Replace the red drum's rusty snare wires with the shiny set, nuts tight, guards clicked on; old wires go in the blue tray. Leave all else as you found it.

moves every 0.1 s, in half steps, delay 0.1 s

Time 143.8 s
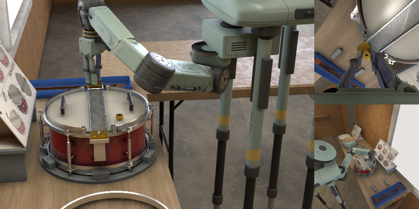C524 R445662667500600500442500418027e496632599

R501500502500492500500
R501500502500454500500
R500500500500414500500
R500500500500396500500
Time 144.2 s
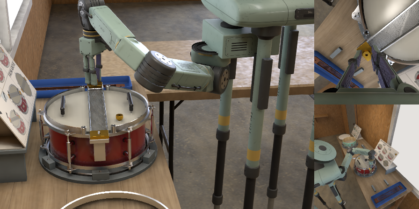C524 R445662667500600500464500407027e499628599

R500500500500394500500e534446508
R500500500501392502500e520470504
R500498500501392502500e511488501
R500500500502392499500e504496501
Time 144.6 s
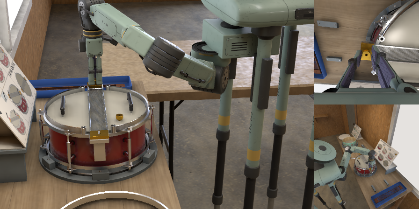C524 R445662667500600500543500410027e503620600

R500500500502392499500e497506499
R500500500500394500500e499502498
R500500500500392500500e500498500
R500500500500394500500e497506499
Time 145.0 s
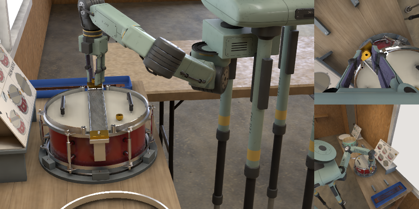C524 R445662667500600500595500470027e503620600

R500500500500390500500e500500500
R500500500500392500500e503496501
R500500500500392500500e497504499
R500500500500394500500e500500500
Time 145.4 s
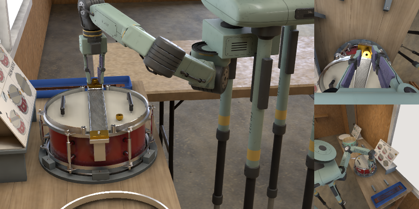C524 R445662667500600500581500559027e503621600

R500500500500394500500e503496501
R500500500500394500500e497504499
R500500500500392500500e500500500
R500500500500390500500e503496501
